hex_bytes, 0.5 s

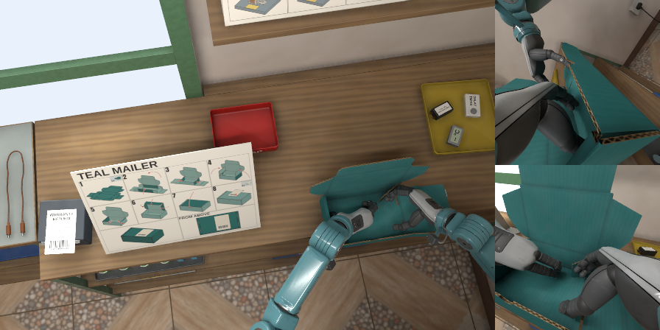R 382 1353 305, -56 82 -9, -16 0 99, 61, tips 15 8 124, 22 85 125, 4 85 125. L 272 1380 311, -8 87 48, -97 5 -24, 74, tips 11 -3 124, 19 -92 125, 4 -92 125. Base. Camera 2196, 0 95 31, 100 0 0

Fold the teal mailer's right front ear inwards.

45864E4F38008008005AA8008008008008008008008008007FF8037FB8008008003AB80B80E807800800800800800800800800800
